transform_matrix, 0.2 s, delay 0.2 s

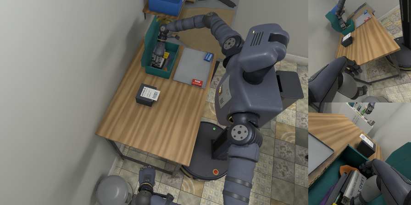R 457 -440 65, 2 10 -99, 22 97 10, 93, tips 15 -7 124, 21 100 125, 4 100 125, -13 101 122, -27 97 106. L 427 383 165, 1 0 -100, -3 100 0, 38, tips 15 -20 125, 21 -73 125, 4 -73 126, -13 -73 121, -28 -76 109. Base. Camera 386 500 1217, 6 -46 -89, -99 -11 -1
right matrix: -0.975 0.221 0.022 0.457 0.222 0.970 0.102 -0.440 0.001 0.105 -0.994 0.065; gripper: 0.093; thumb: 0.015 -0.007 0.124; index: 0.021 0.100 0.125; middle: 0.004 0.100 0.125; ring: -0.013 0.101 0.122; little: -0.027 0.097 0.106
left matrix: -1.000 -0.031 0.006 0.427 -0.031 1.000 0.001 0.383 -0.006 0.001 -1.000 0.165; gripper: 0.038; thumb: 0.015 -0.020 0.125; index: 0.021 -0.073 0.125; middle: 0.004 -0.073 0.126; ring: -0.013 -0.073 0.121; little: -0.028 -0.076 0.109
base: 0.000 0.000 0.000

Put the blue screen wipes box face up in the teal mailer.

right matrix: -0.964 0.264 0.016 0.440 0.264 0.962 0.063 -0.444 0.001 0.065 -0.998 0.118; middle: 0.004 0.101 0.125; little: -0.028 0.100 0.104
left matrix: -1.000 -0.031 0.007 0.427 -0.031 1.000 0.001 0.383 -0.007 0.000 -1.000 0.165; index: 0.021 -0.074 0.126; little: -0.027 -0.076 0.109
